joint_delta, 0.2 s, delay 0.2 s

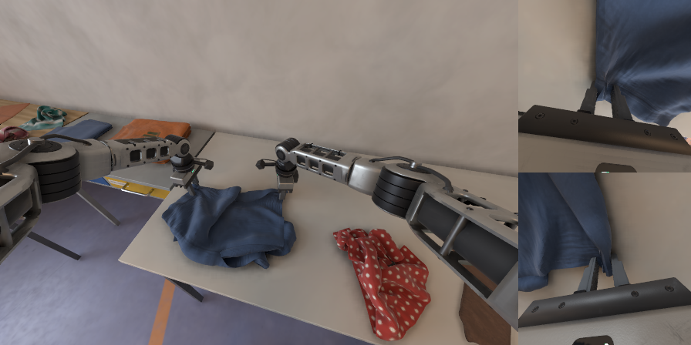R joints 64 11 -85 51 70 -74 -48, 534 -85 815, 0 0 -100, 100 0 0, 23. L joints 75 27 -110 51 97 -62 -80, 552 250 815, 0 0 -100, -97 25 0, 24. Torso joints 481. Base. Head 0 46. Camera 120 0 1355, 70 0 -72, 0 -100 0

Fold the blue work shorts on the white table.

R500497500494500501497504 L498500500498500502498501 B500500500
